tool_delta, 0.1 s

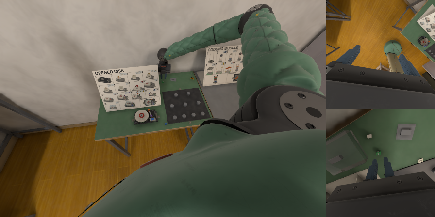R 6 705 748, 0 100 0, 100 0 -4, 19. L -678 128 85, 0 100 0, 85 0 52, 110. Base. Head -32 58. Camera 770, 0 85 53, 100 0 0

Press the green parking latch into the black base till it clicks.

R505496514500501500500 L500500500 B500500500 E501500
